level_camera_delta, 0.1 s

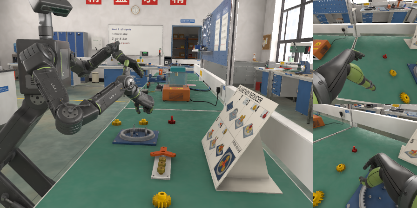R -57 294 1251, -13 84 53, 97 0 23, 15, tips 15 25 123, 16 66 124, 6 44 73, -10 41 65, -21 39 59. L -140 146 1600, 18 84 -52, -95 1 -32, 96, tips 15 12 123, 21 -106 124, 4 -106 125, -13 -107 122, -28 -104 102. Base. Camera 399, 0 20 98, 100 -2 0

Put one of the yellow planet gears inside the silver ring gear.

R504510540500492499505t500497501i499505501m500500501r500500501l500500501 L500500500 B500500500
